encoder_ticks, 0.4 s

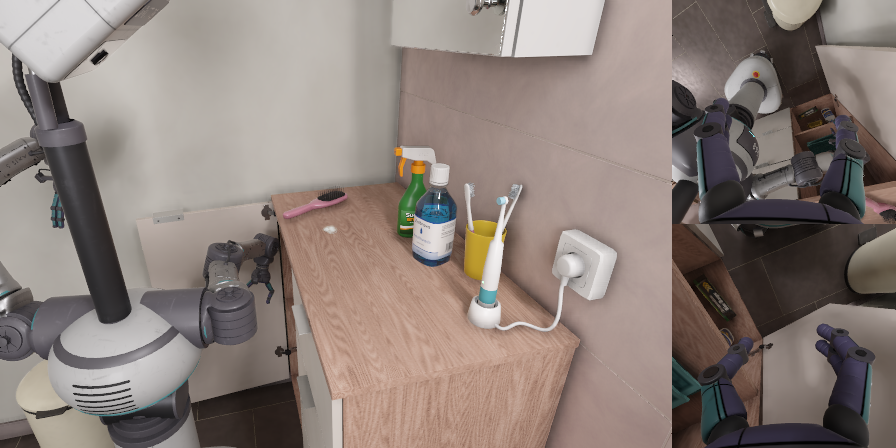R joints 87 -19 -71 50 -95 87 66, 421 -179 556, -17 21 -96, 14 97 19, 52, tips 0 -32 96, 8 32 97, -8 32 97. L joints 161 32 56 83 144 109 22, 262 171 925, 0 0 -100, 94 -34 0, 83, tips 0 50 96, 8 -49 97, -8 -49 97. Torso joints 24. Camera -618 -322 1290, 90 -8 -43, -10 -100 -1
3032,1832,1238,2621,967,3041,2798,52,0,-32,96,8,32,97,-8,32,97,3884,2417,2684,2997,3691,3291,2298,83,0,50,96,8,-49,97,-8,-49,97,24

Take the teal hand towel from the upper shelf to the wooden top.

2891,1916,1110,2784,1251,2901,2373,53,0,-32,96,8,32,97,-8,31,97,3884,2418,2684,2998,3691,3290,2298,83,0,50,96,8,-49,97,-8,-49,97,24
